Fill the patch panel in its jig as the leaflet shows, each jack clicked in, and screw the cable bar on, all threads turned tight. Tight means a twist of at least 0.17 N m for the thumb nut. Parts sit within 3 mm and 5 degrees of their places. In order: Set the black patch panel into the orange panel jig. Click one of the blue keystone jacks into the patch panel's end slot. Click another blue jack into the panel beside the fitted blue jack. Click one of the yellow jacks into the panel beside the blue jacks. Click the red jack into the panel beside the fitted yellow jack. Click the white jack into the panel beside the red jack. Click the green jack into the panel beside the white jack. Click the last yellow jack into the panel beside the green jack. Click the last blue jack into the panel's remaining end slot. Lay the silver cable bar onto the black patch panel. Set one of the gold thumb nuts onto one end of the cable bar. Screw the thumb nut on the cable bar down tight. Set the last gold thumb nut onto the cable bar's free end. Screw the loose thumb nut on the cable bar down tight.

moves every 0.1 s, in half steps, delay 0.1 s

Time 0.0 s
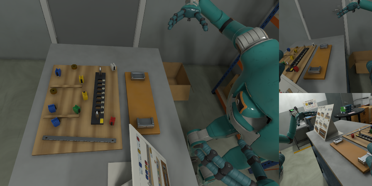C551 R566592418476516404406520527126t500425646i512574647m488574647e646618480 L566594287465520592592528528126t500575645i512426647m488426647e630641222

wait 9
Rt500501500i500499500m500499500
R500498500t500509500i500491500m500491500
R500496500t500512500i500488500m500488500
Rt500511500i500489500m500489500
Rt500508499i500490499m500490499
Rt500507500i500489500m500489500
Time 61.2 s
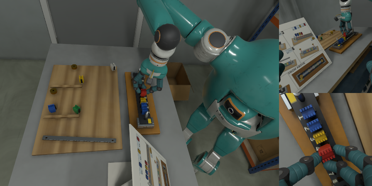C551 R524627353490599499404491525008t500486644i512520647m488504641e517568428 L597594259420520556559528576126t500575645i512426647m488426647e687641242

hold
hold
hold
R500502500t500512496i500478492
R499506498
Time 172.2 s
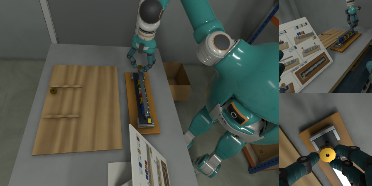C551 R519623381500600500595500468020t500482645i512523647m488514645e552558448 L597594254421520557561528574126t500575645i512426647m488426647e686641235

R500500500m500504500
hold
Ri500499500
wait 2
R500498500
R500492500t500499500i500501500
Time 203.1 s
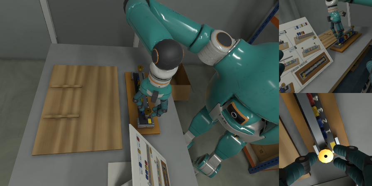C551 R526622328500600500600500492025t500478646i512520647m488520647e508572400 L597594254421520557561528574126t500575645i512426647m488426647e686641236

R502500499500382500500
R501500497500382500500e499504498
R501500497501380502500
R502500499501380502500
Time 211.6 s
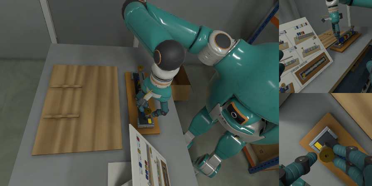C551 R527622328499600500418500557025t500478646i512520647m488520646e507577399 L597594254421520557561528574126t500575645i512426647m488426647e686641236

R498500501501382502500
R501500502500382500500
R501504502502382499500
R498504501500380500500e500506500
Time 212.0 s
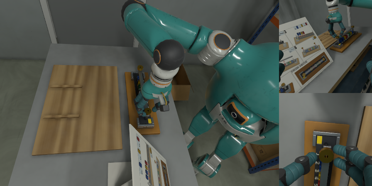C551 R527622329500600499407499463025t500478646i512520647m488520646e507579399 L597594254421520557561528574126t500575645i512426647m488426647e686641236

R498504501500390500500t500505500i500496500m500496500
R500502500500432500500i500495500
R500502500500474500500t500505500i500495500m500495500
Ri500495500m500495500
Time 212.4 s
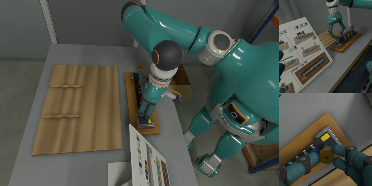C551 R527623329500600499456499410020t500481646i512518647m488518646e507580399 L597594254421520557561528574126t500575645i512426647m488426647e686641236

Rt500500499i500499500m500495500
Rt500506498i500496499m500497499
Rt500515494i500490496m500491496
Rt500523490i500483493m500485493
R500500500500508500500t500524488i500482492m500483492
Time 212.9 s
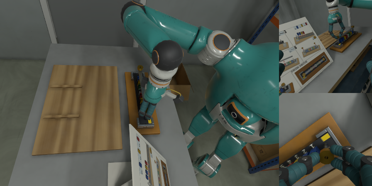C551 R527623329500600499458499409015t500483645i512515647m488515646e507580399 L597594254421520557561528574126t500575645i512426647m488426647e686641236

R502500499500550500500t500523489m500483493
R502500499500594500500
R502500499500614500500e503486501
R501500497500616500500
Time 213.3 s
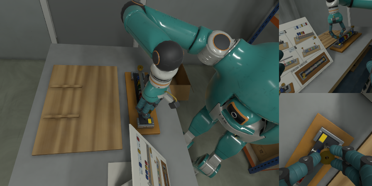C551 R527623329500600499421500438013t500485645i512514646m488515646e507580399 L597594254421520557561528574126t500575645i512426647m488426647e686641236

R501500497500618500500
R499500498500620500500
R499500498499618498500
R500500500497620499500
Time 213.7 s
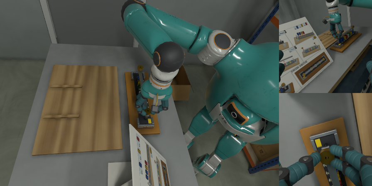C551 R527623328500600500402500521013t500485645i512514646m488515646e507578399 L597594254421520557561528574126t500575645i512426647m488426647e686641236

R500500500498620501500e503490501
R500500500500618500500
R498500501499618498500
R497500499499618498500e503490501
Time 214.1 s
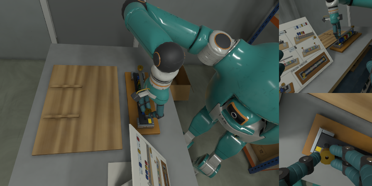C551 R527623328499600500455500589013t500485645i512514646m488515646e507577399 L597594254421520557561528574126t500575645i512426647m488426647e686641236

R498500501500620500500
R498500501500620500500
R498500501500618500500
R498500501500618500500e502490503
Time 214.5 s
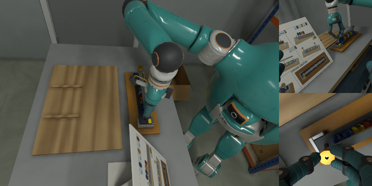C551 R526623328500600500530500595013t500485645i512514646m488515646e508575399 L597594254421520557561528574126t500575645i512426647m488426647e686641236

R500500500498618501500
R500500500498620501500
R500500500499620498500
R500500500499612498500
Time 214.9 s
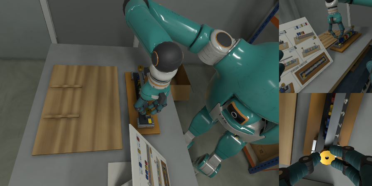C551 R526623329500600501596500528014t500484645i512514646m488515646e508574400 L597594254421520557561528574126t500575645i512426647m488426647e686641236

R500500500500572500500m500481492
R500500496498528501500i500489496m500478491
hold
hold
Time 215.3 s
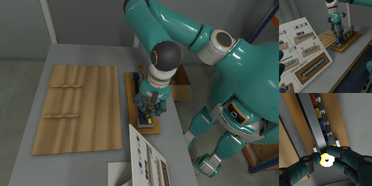C551 R526623329501600501599500485012t500485645i512510645m488518647e508573401 L597594255421520557561528574126t500575645i512426647m488426647e686641236

R499500494500522500500
R499500494500542500500e501494497
R499500494498534501500
hold
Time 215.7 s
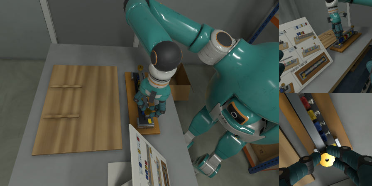C551 R526623329501600501595500468012t500485645i512510645m488518647e508573401 L597594254421520557561528574126t500575645i512426647m488426647e686641236

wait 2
Rt500511496i500495498m500488496
Rt500499500i500499500m500499500
Rt500498500i500501500m500501500
Rt500498500i500503500m500503500
Rt500497500i500504500m500504500
Rt500493500i500511500m500507500
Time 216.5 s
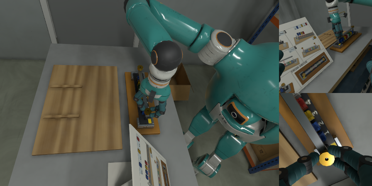C551 R526623329500600500594500465017t500482645i512512646m488519647e509572401 L597594254421520557561528574126t500575645i512426647m488426647e686641236

Rt500493500i500512500m500505500
R501500497t500495500i500512501m500502500
Ri500506501
Ri500501501
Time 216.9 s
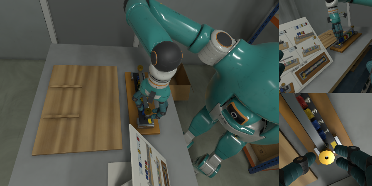C551 R526623328500600500594500465032t500475645i512524646m488525647e508572401 L597594254421520557561528574126t500575645i512426647m488426647e686641236

R500494500t500496500i500502500m500504500
R500480500
R500472500t500492500i500507500m500508500
R500472500t500488500i500511500m500511500
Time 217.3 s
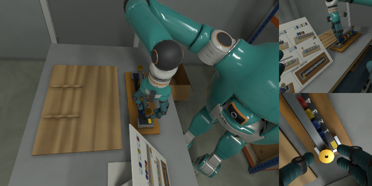C551 R526622329500600500594500465036t500473646i512526647m488526647e509572401 L597594254421520557561528574126t500575645i512426647m488426647e686641236

R500476500499498503500t500490500i500510500
R500478500497492506500
R501472502494484513500
R503460501487476521500
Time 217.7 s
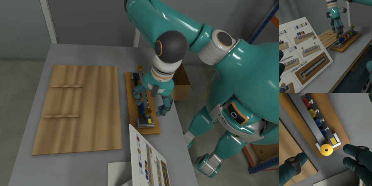C551 R526616328498600499595501468058t500462646i512537647m488536647e509570400 L597594254421520557561528574126t500575645i512426647m488426647e686641236

R504452502483470526500
R504448502482468529500
R501448502484468528500
R501450502486470527500
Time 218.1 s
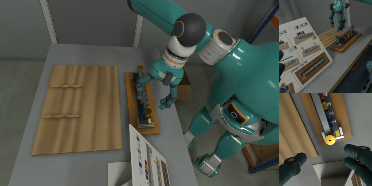C551 R526608329484598488598514484059t500461646i512537647m488537647e511567405 L597594254421520557561528574126t500575645i512426647m488426647e686641236

R501462502487476521500
R501476502492484514500
R501488502497492506500
hold
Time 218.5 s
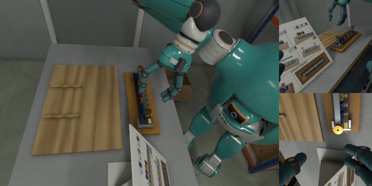C551 R526598329470592473595531501059t500461646i512537647m488537647e514565410 L597594254421520557561528574126t500575645i512426647m488426647e686641236

hold
hold
hold
hold
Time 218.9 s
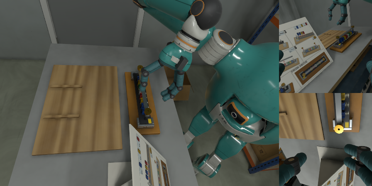C551 R526597329469591472594533503059t500461646i512537647m488537647e514565410 L597594254421520557561528574126t500575645i512426647m488426647e686641236

hold
hold
hold
hold
